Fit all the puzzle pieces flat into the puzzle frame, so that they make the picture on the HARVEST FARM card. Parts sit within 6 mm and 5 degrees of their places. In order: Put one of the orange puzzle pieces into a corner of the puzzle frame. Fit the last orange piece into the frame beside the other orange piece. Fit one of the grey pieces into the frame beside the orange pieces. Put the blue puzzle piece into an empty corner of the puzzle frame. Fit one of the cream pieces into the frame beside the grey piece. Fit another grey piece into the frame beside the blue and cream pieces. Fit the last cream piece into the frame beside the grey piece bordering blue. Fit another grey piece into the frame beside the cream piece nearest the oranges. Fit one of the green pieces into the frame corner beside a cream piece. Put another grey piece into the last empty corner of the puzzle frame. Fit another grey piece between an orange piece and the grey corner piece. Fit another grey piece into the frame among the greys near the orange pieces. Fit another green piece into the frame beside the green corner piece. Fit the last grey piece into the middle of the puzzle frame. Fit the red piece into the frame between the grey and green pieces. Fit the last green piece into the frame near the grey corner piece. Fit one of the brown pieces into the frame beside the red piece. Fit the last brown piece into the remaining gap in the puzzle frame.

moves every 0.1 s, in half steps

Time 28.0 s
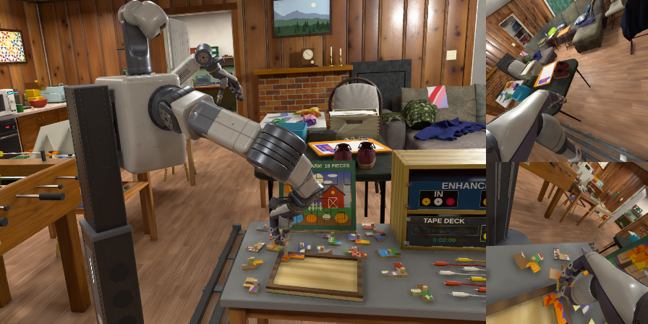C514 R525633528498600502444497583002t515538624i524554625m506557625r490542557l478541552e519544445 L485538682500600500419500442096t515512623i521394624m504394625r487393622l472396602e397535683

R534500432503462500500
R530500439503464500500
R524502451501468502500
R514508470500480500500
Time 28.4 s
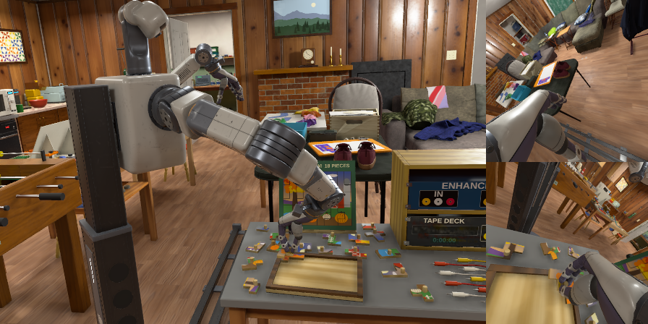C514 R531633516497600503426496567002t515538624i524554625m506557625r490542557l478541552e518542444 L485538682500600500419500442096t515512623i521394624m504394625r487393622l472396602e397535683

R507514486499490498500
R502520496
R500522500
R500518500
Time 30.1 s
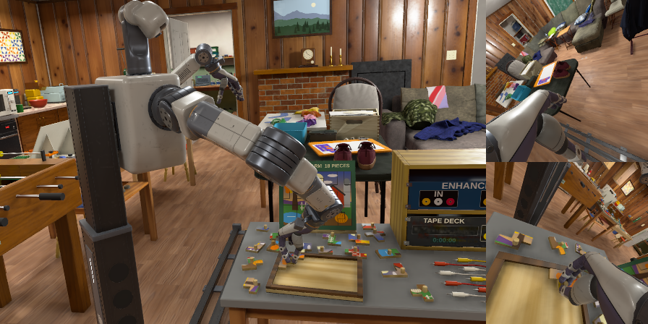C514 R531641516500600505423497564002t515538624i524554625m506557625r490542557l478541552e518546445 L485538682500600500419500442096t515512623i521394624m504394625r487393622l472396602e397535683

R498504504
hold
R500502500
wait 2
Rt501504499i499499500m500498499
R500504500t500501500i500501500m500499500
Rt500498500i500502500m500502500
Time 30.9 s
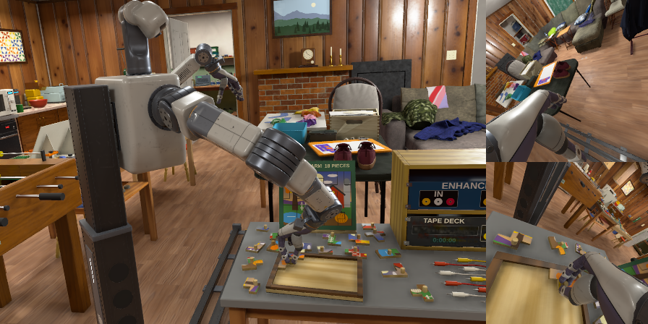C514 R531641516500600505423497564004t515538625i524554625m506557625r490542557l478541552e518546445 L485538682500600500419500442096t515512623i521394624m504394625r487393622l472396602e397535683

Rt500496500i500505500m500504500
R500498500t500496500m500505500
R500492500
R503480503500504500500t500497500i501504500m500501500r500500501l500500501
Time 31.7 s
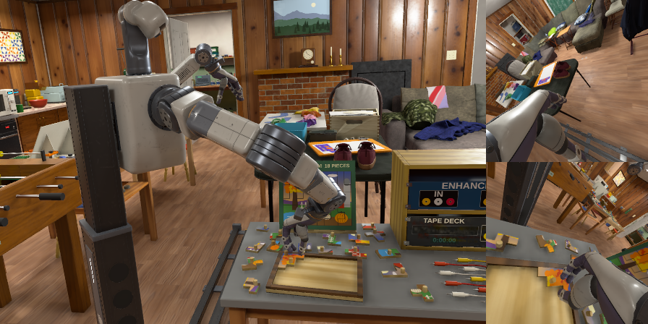C514 R536635520501600504433497574017t515531625i524563625m506563625r490540562l479539556e519544445 L485538682500600500419500442096t515512623i521394624m504394625r487393622l472396602e397535683

R566498544498534501500r500500502l500500502
R568500547498536501500r500500502l500500502
R568500547498536501500l501499503
R568500547500536500500r500500502l500500502e517526530
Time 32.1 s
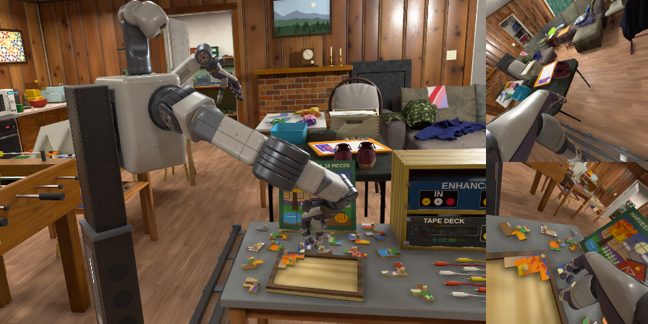C514 R551635530500600503454497589017t515531625i524563625m506563625r490539564l479539558e521551450 L485538682500600500419500442096t515512623i521394624m504394625r487393622l472396602e397535683

R568500547500536500500l500500502e518524531
R569500549500536500500r500501501e518526534
R569500549498536501500r500501501e520522536
R568498547497538500500e521518537
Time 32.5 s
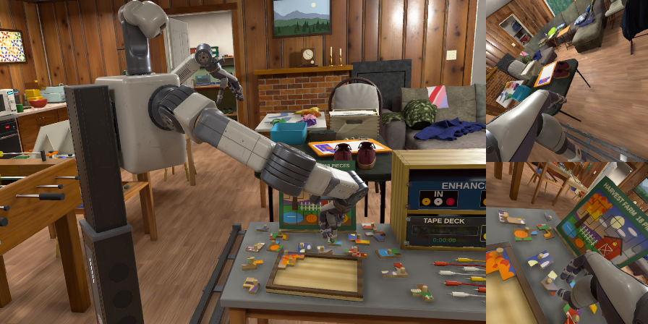C514 R565635540499600502479498598017t515531625i524563625m506563625r490540566l478539560e525556457 L485538682500600500419500442096t515512623i521394624m504394625r487393622l472396602e397535683

R568500547499536498500
R568500547499536498500
R570500546499536498500
R568500547499536498500
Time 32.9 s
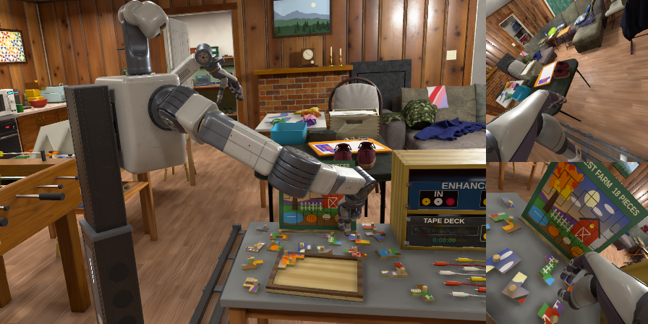C514 R580635549500600501506499600017t515531625i524563625m506563625r490540566l478539560e530560466 L485538682500600500419500442096t515512623i521394624m504394625r487393622l472396602e397535683

R564500546500536500500
R553498539500532500500
R542500528499528498500
R524506516499518498500
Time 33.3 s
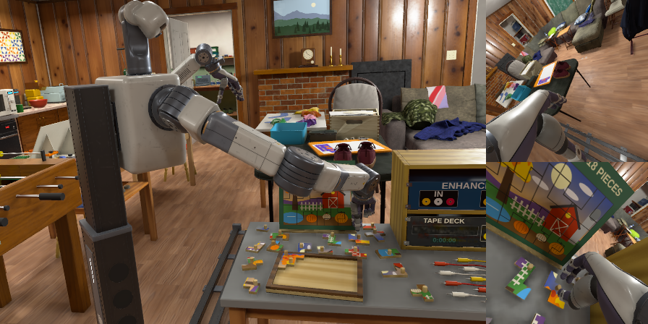C514 R590635557500600500527500596017t515531625i524563625m506563625r490540566l478539560e533563475 L485538682500600500419500442096t515512623i521394624m504394625r487393622l472396602e397535683

R511512507499508498500
R504516502
R500518500
R499514498500500500500
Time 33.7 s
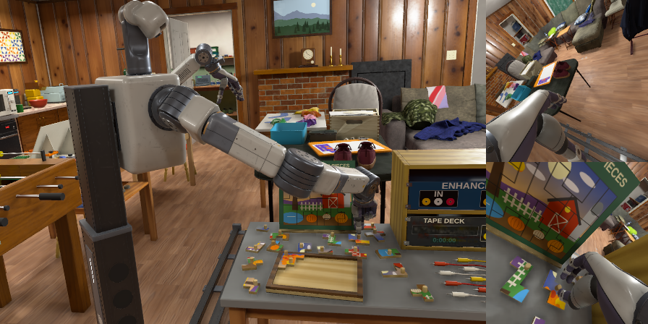C514 R591639557500600500529500596017t515531625i524563625m506563625r490540566l478539560e533564477 L485538682500600500419500442096t515512623i521394624m504394625r487393622l472396602e397535683

R499508498
hold
hold
hold
R500506500
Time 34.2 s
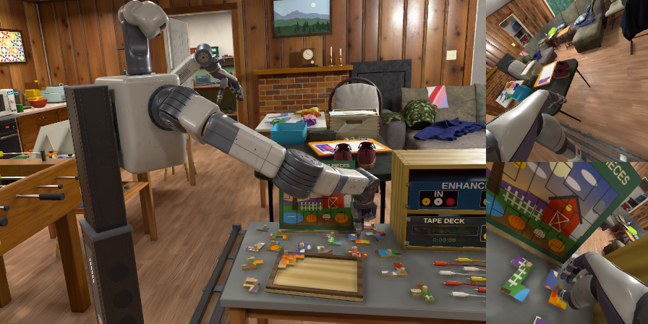C514 R591639557500600500529500596017t515531625i524563625m506563625r490540566l478539560e533565477 L485538682500600500419500442096t515512623i521394624m504394625r487393622l472396602e397535683

R500512500
R498518501
R500520500t500506500i500496500m500496500
R500516500
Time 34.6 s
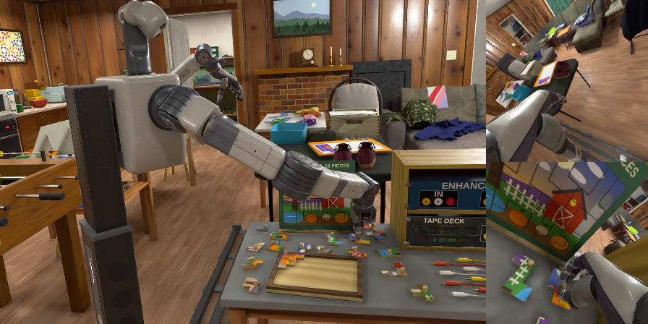C514 R591643557500600500529500596013t515533625i524561625m506561625r490540566l478539560e533567479 L485538682500600500419500442096t515512623i521394624m504394625r487393622l472396602e397535683

R501510502i500495500m500495500
R501506502t500506499i500495500m500495500
Rt500505500i500495500m500495500
Rt500501500i500495500m499500500
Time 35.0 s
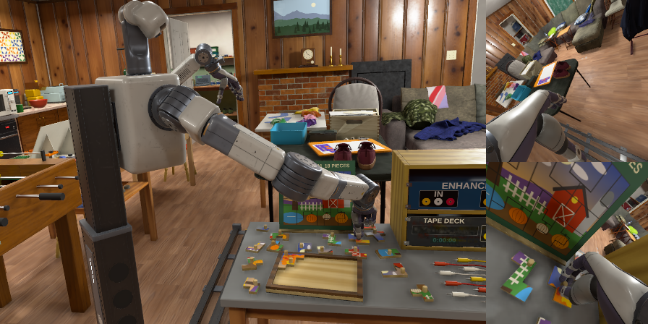C514 R591644557500600500529500596005t515537625i524557626m507557626r490540566l478539560e532567479 L485538682500600500419500442096t515512623i521394624m504394625r487393622l472396602e397535683

Rt500503499i499499499m500499499
R500500500t501508497i499498499m500497498r500500498l501500498
R500494500i499499499r500500497
R500486500t501505498m500497499l501500497
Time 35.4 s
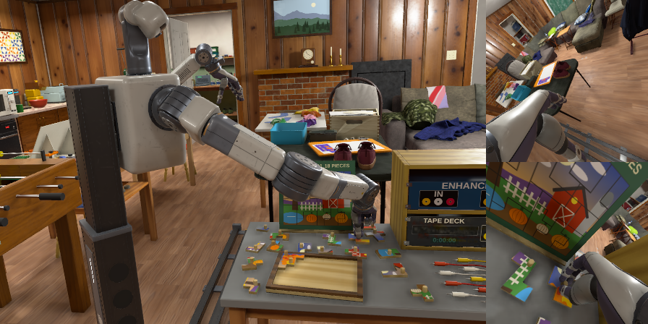C514 R591643557500600500529500596003t515539624i524556626m507557625r490540564l479539558e532567479 L485538682500600500419500442096t515512623i521394624m504394625r487393622l472396602e397535683

R499468498500502500500r500500497
R497454497500504500500r500500497l500500497e508470478
R492452491500512500500t500504499
R482462484500522500500
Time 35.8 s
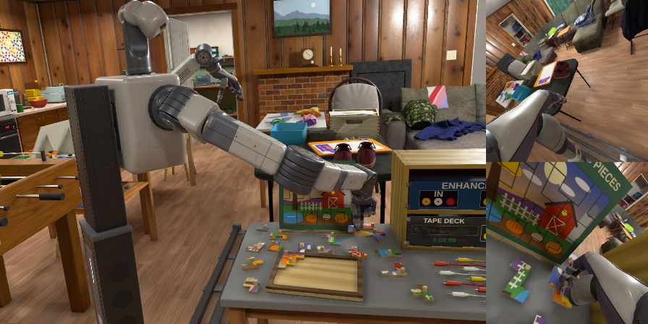C514 R590635556501600500535500594004t515538624i524556626m507557625r491540561l479539555e533562475 L485538682500600500419500442096t515512623i521394624m504394625r487393622l472396602e397535683

R471480477500530500500t500505499r499501499l500501499
R463492471500534500500
R457498468500536500500t500506498i499497499r500501499l500501499
R457500468501538502500t500507498m500497499r500501498l500501498
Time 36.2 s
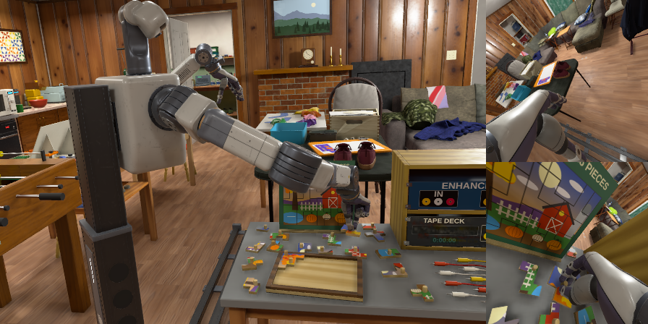C514 R583633551501600499554500584004t515538624i524556625m507557625r490541560l479540554e530557464 L485538682500600500419500442096t515512623i521394624m504394625r487393622l472396602e397535683

R459500467501538502500
R459502467500538500500
R459500467500538500500m499496498r500501499
R459500469500538500500
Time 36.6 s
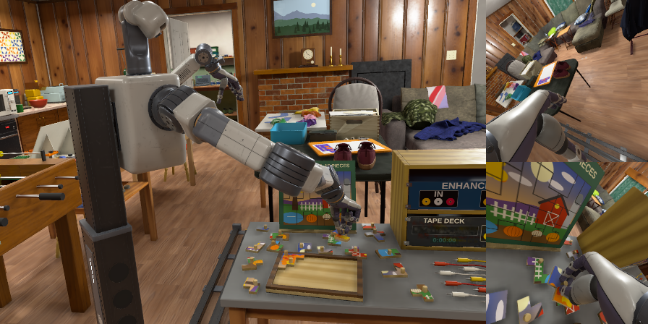C514 R573633543501600500577500564003t515539624i524556625m506557625r490542558l478541553e525556456 L485538682500600500419500442096t515512623i521394624m504394625r487393622l472396602e397535683

R460500468500538500500
R459502467500540500500
R459500467500540500500
R460500468500538500500
